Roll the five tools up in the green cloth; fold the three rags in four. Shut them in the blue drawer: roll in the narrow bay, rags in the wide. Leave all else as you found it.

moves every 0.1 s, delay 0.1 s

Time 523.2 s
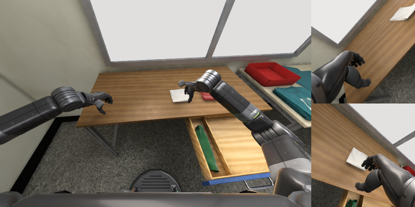C549 R552612359500600500500500600056t515511624i521582625m504582625r487582622l472585609e609588283 L434612339502600508479508403056t515489625i521418625m504417626r487417621l473415609e370568259 E500549

B499491526
B500494519
B500496512
hold
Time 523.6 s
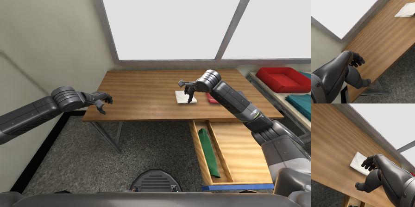C549 R552612359500600500500500600056t515511624i521582625m504582625r487582622l472585609e608588284 L434612339502600508479508403056t515489625i521418625m504417626r487417621l473415609e370568258 E500549

hold
hold
hold
R502502502t500501500i500499500m500499500l500499500
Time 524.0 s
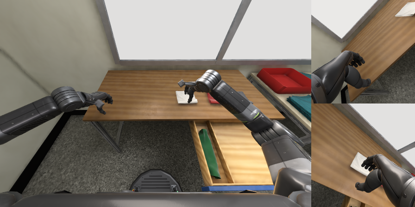C549 R552612359500600500500500600056t515511624i521582625m504582625r487582622l472585609e609588284 L434612339502600508479508403056t515489625i521418625m504417626r487417621l473415609e371568257 E500549

R504506506499500500500
R506510510
R507512513499500500500
R509516516498500500500
